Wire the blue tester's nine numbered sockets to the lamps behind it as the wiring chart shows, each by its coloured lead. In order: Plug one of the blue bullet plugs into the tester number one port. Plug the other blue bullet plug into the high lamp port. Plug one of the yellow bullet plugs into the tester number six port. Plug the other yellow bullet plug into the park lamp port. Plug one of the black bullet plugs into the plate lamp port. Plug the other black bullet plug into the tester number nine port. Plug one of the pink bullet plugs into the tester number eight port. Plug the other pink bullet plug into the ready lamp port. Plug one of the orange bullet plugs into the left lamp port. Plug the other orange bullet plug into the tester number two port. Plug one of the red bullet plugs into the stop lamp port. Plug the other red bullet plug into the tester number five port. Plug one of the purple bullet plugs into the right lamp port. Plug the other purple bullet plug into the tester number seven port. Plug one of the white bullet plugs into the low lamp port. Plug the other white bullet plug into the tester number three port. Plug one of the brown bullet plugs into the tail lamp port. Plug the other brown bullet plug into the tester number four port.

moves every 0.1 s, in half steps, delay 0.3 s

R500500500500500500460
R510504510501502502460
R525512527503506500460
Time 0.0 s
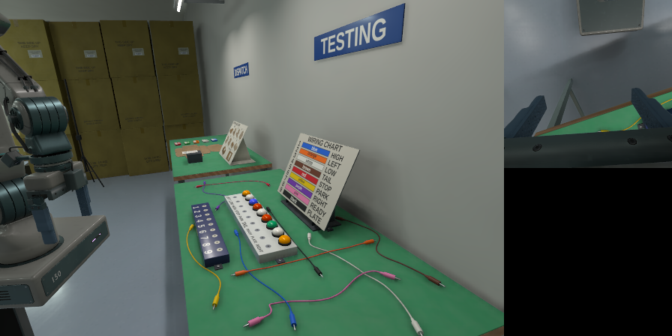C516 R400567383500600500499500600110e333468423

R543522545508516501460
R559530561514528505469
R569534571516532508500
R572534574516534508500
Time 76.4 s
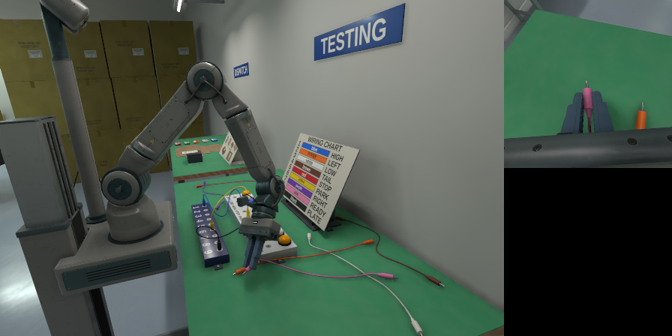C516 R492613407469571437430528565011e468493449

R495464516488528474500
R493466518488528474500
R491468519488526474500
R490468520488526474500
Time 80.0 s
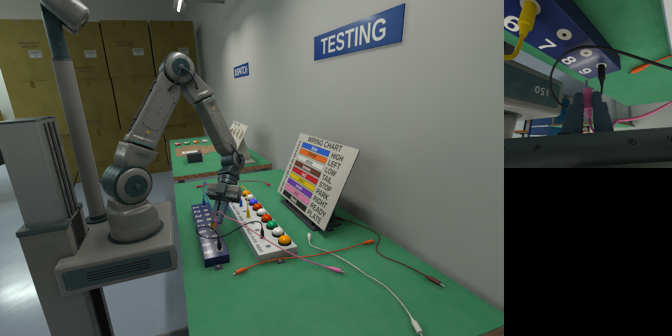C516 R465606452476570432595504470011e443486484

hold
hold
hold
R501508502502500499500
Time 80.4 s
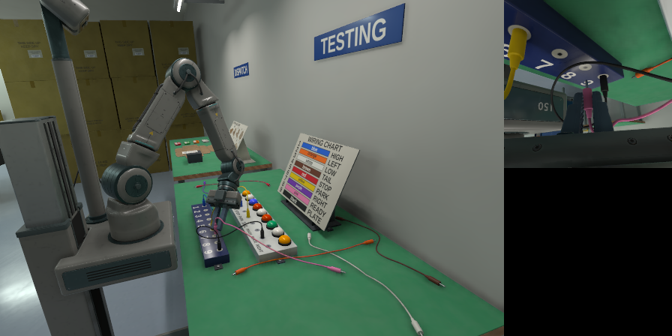C516 R464611452476570433594500466011e445489487

R501516502
R501518502502500499500
R500516500
R500518500
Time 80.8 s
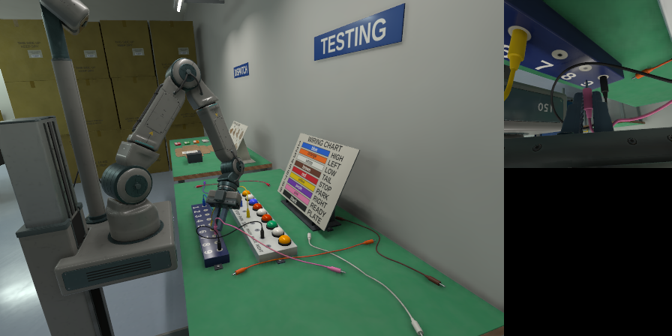C516 R464612452476570433594499466011e446490488

R500522500
R500526500e508520521
R500528500503500500500e504522529
R500528500504498499500
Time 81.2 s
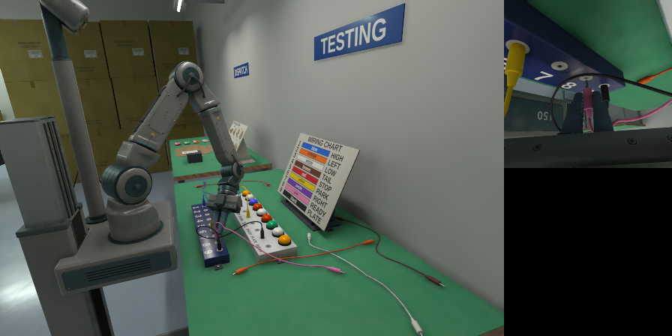C516 R464616452476571433594499466011e448493490

R500530500506498498500
R500532500508500497500
R501528502e505514511
R501528502
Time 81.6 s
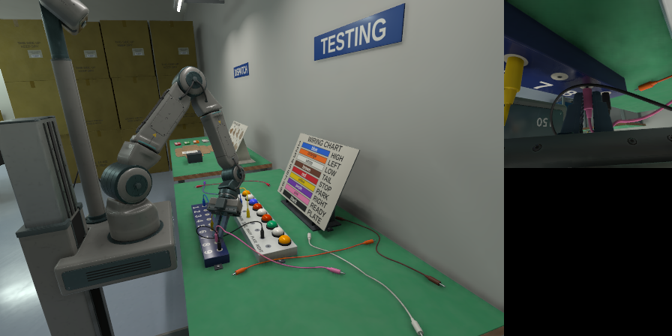C516 R464618452476570433594499466011e448496495

hold
hold
hold
R500520500
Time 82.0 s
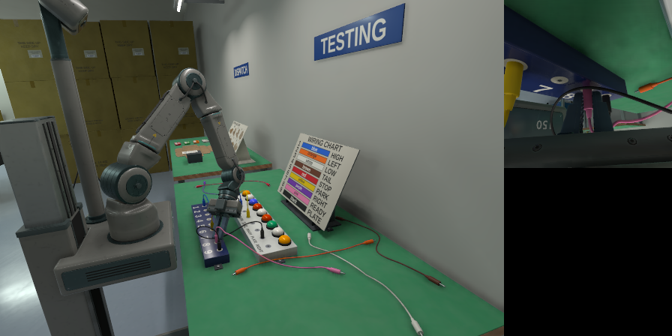C516 R464619452476570433594499466011e448496496

R500512500506500498500
R500506500504500499500
R500500500503500500500
R500498500
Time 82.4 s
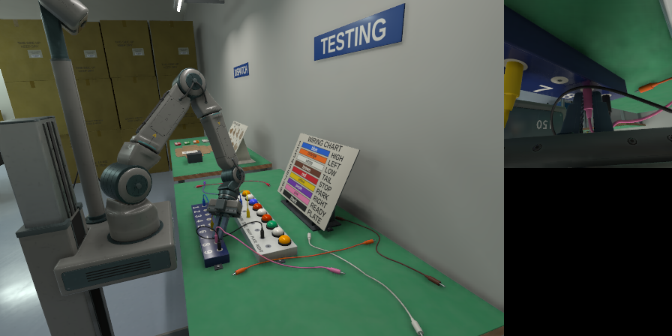C516 R464619452476570433594499466011e447496496

hold
hold
hold
R500498500500500500516
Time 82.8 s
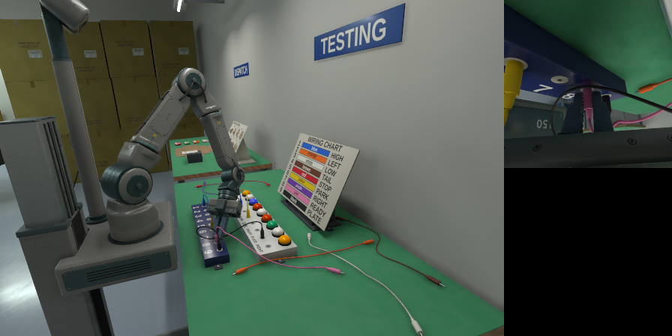C516 R464619452476571434594500466011e447495495

hold
hold
hold
R502496506
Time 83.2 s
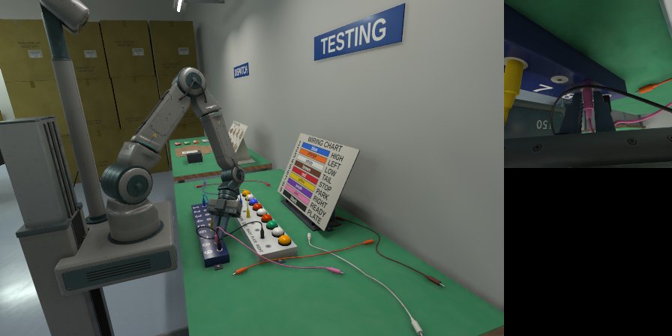C516 R464619452476571434594500466027e447495495

R506480518
R512460533
R517434547503496500500
R524416549506490501500
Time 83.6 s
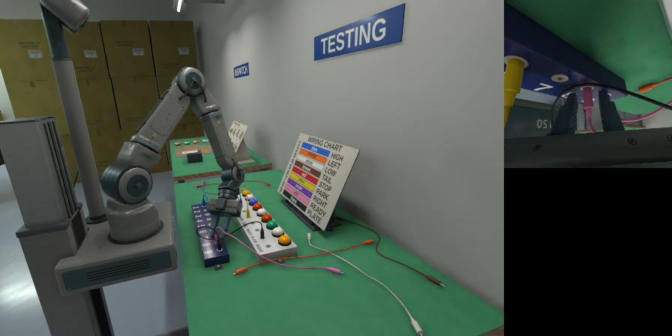C516 R464618453476571434594500466027e446494494

R536408536511480502500
R552416514515470504500
R575440484515466504500
R591466458512464503500
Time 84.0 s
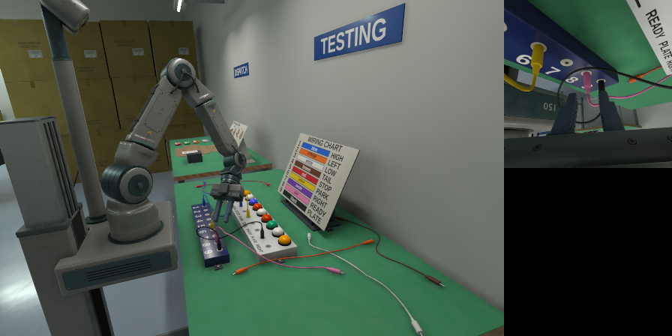C516 R469603462480573435596501471027e436484486

R600484444512464503500
R598492438511464502500
R599498435510462500500
R597500436510460500500
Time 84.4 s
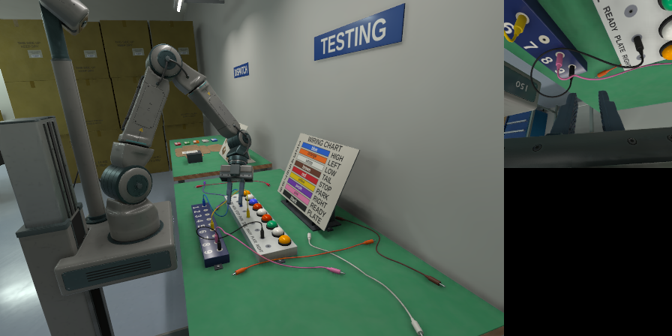C516 R485592458493580440600505496027e435479475

R597500436509462498500
R596502435506462498500
R597506436505460496500
R598514438503460498500
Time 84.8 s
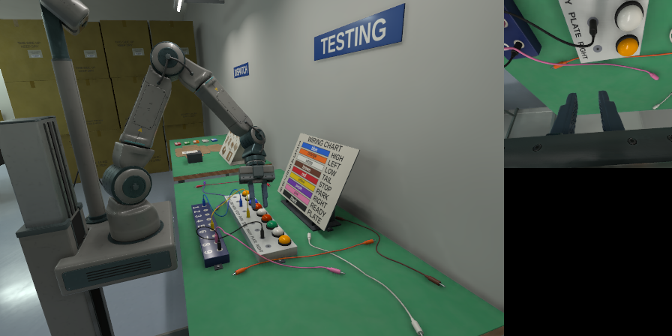C516 R506591445508584447597505524027e441479469

R596526442502460496500
R593540447501460494500
R586556452498462494500
R579568459498462494500
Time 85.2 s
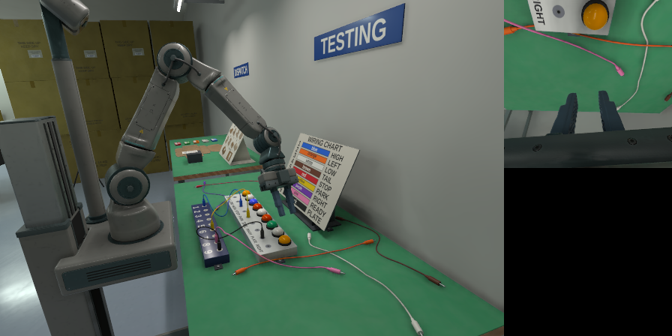C516 R527593431523586454587503550027e451483463

R566574469498464494500
R551570478497470492500
R538558487496482495500
R524542495499490498500
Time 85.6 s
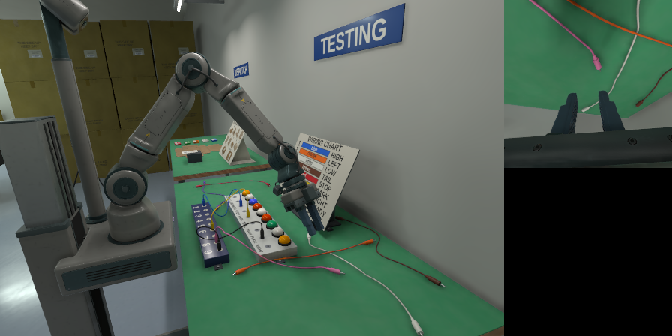C516 R544604421538584462570501572027e466493459

R510522497
R502508499
hold
hold
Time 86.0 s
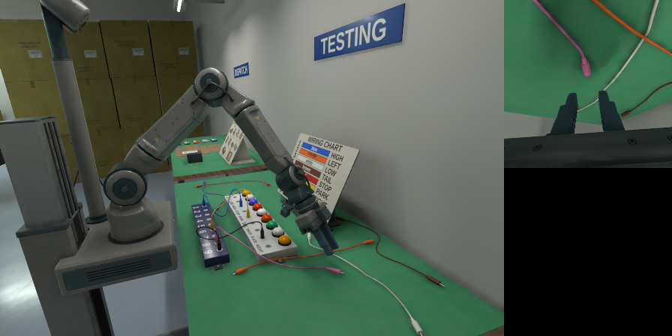C516 R552615418545582465561500580027e473500462

R502518499500496500500
R502534496500490497500
R502542496500488497500
R500540497502490499500
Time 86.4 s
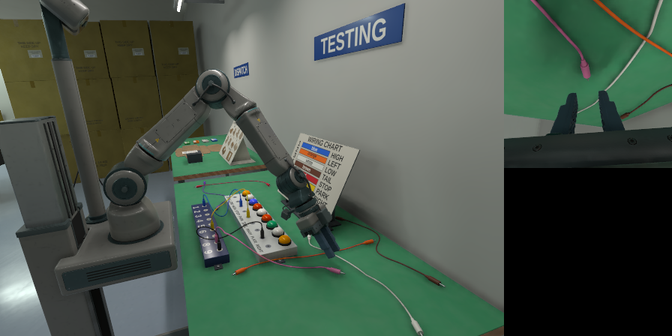C516 R552616418545582466560500580027e474502462

R502536499500494500500
R503530498
R501522502500498500500
R499514498
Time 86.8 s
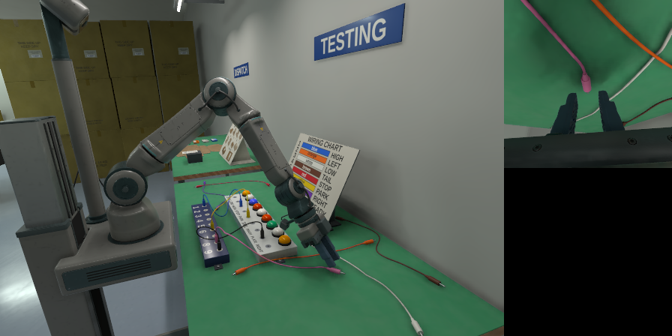C516 R552624417548582470554499584027e478509466

R499508498
hold
R500504500500500500473
hold
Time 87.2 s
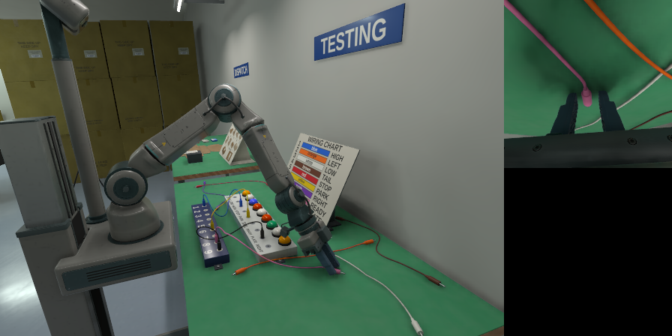C516 R552628417549582470553499585027e480512468

hold
hold
hold
hold
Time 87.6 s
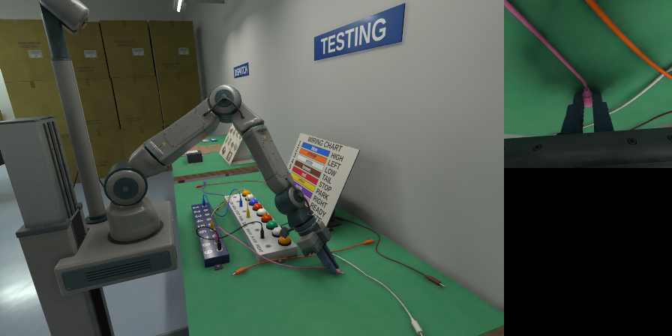C516 R552628417549582470553499585010e480512468

R496484505
R490464510501500504500
R487448512504500512500
R484442509504498519500
R485430511506496525500e454430363
R479420518508496531500e450444378
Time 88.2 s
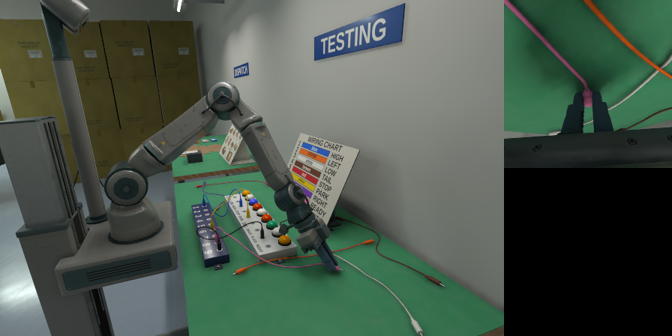C516 R550622419546584471553500585010e476504461

R472414526509494536500e451460407
R465418533510492537500
R458426541513494538500
R453436547513494538500
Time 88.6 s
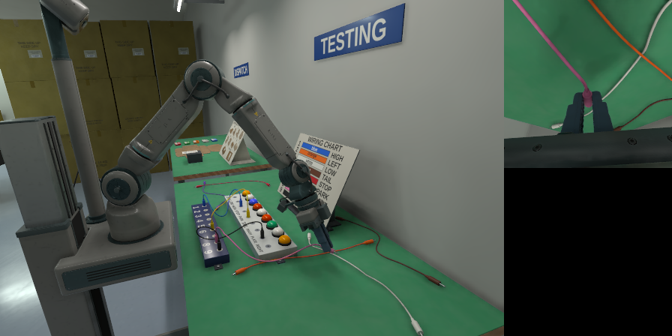C516 R546606423528593476550508587010e466492437

R448448551513494538500
R443462554512494536500
R440474557512494536500
R439484559513492538500
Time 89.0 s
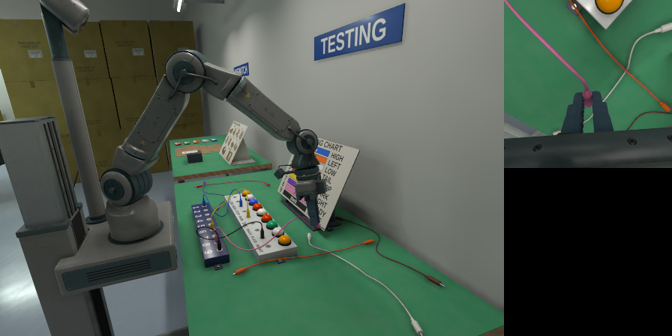C516 R536592432503599485542512590010e460488433

R439490559513492538500
R440494557514494537500
R441496558516494535500
R443498557516494535500e522518496
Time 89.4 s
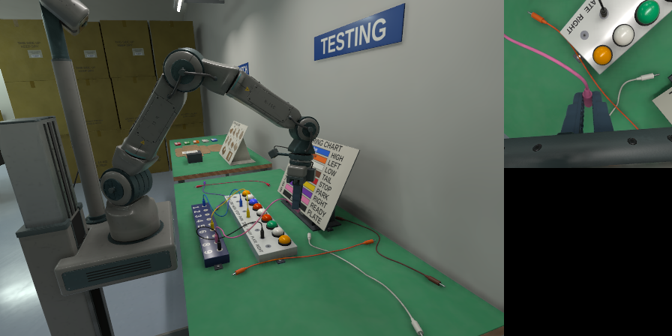C516 R525588443481598492535514593010e461488434

R443500557514494537500e524520495
R443506554516496535500
R446520555516496535500
R450536550518496534500
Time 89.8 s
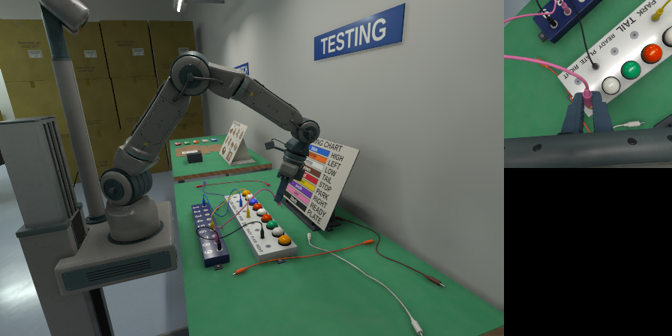C516 R511587456454589501526512596010e465491434

R459550542516496533500
R471562529515496531500
R481566519516496528500
R492562509513498525500
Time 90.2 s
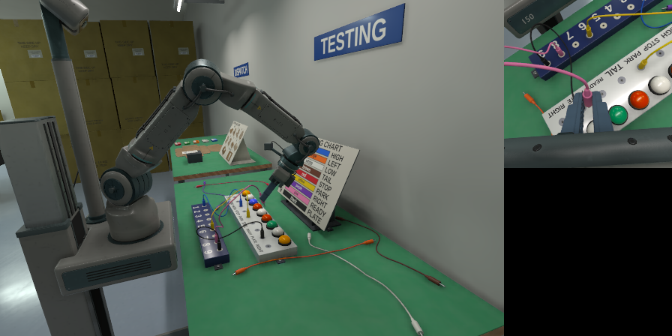C516 R500594467433574510520506598010e474500433

R498554504510498517500
R500544500506500508500
R500530500502500503500
R499514498
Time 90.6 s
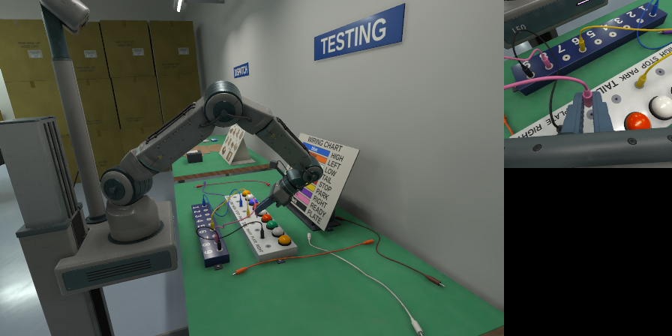C516 R498606469421560514518500598010e485515432

R500504500
hold
hold
hold
